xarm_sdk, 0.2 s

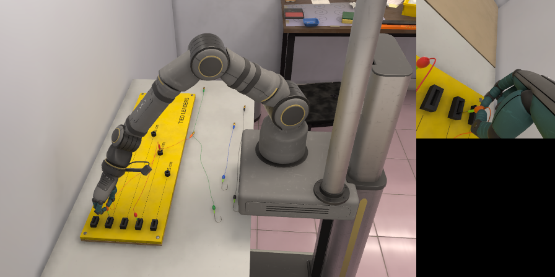R 543 186 75, 20 -8 -98, 43 90 1, 0, tips 15 28 90, 16 45 92, 6 38 53. Base. Camera 147 923 935, 10 -77 -63, -99 -10 -4
arm.set_servo_cartesian([543.1, 186.0, 74.6, 179.5, 12.3, 154.7])
arm.set_gripper_position(4)
arm.move_thumb(14.6, 28.4, 90.3)
arm.move_index(16.1, 44.9, 91.8)
arm.move_middle(5.5, 37.8, 53.2)
base.move(0.0, 0.0, 0.0)

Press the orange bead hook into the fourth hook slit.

arm.set_servo_cartesian([542.0, 185.6, 73.3, 179.9, 12.1, 155.0])
arm.set_gripper_position(0)
arm.move_index(16.0, 44.9, 91.9)
arm.move_middle(5.6, 37.8, 53.2)
base.move(0.2, 0.0, 0.0)
